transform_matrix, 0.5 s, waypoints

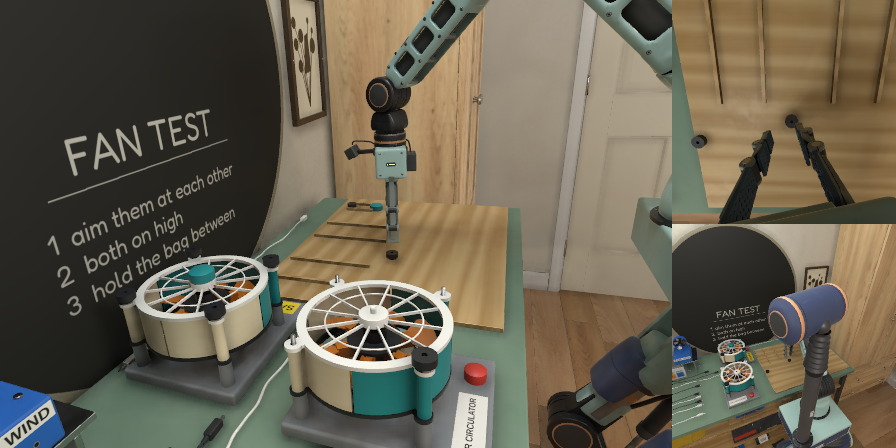R 533 -109 88, -1 0 -100, 25 -97 0, 39. Base. Camera 322 748 442, 35 -87 -36, -94 -35 -6
matrix: 0.967 0.254 -0.012 0.533 0.254 -0.967 0.000 -0.109 -0.012 -0.003 -1.000 0.088; gripper: 0.039
base: 0.000 0.000 0.000

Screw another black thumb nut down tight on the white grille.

matrix: 0.937 0.349 -0.004 0.539 0.349 -0.937 -0.007 -0.126 -0.006 0.005 -1.000 0.060
